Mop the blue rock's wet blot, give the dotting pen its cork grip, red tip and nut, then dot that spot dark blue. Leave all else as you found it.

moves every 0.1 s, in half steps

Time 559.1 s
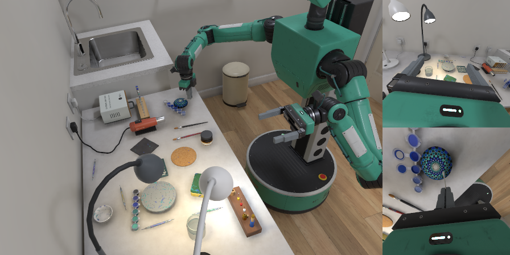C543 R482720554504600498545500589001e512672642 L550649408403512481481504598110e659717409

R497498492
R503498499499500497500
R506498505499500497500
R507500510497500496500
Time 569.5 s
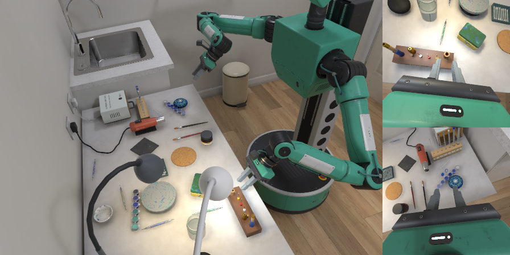C543 R490684549431572492490501599034e511653644 L533715402438577483473500596028e650715406

R518490504
R507496503501496503500
hold
R502498501
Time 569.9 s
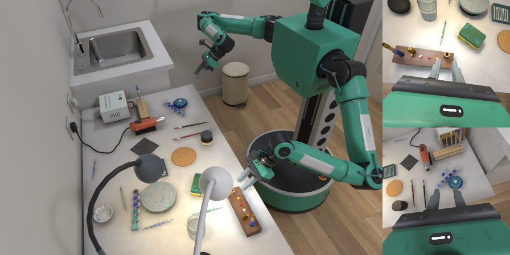C543 R492683549429570490485500599034e511652646 L533716402438577483473500596028e650715406

hold
hold
hold
R502498501 L503496504
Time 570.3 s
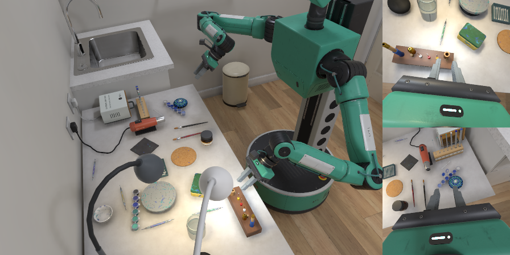C543 R492683549429570490485500599034e511652645 L533716402438577483473500596028e650715406

hold
hold
hold
L494508499500492500495
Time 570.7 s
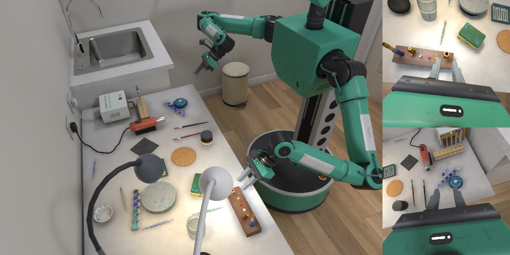C543 R492683549429570490485500599034e511652645 L533715403438577483473500596028e650715406

L486520498500486500500
L474532494500484500500
L465534490498488499500
L467532489
